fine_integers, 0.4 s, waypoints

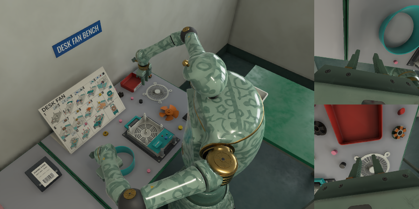R 346 -550 72, -2 0 -100, -51 -86 1, 30. L 483 124 110, 0 1 -100, -70 -72 0, 40. Base. Camera 284 650 1231, -1 -65 -76, -100 2 0
34629,-54995,7164,30250,-8210,-216,3033,48289,12430,10975,-29054,11781,73,3982,0,0,0

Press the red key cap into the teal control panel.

36074,-70579,4697,29372,-10853,-244,3033,48315,12438,10953,-29053,11781,82,3982,1,6,-1
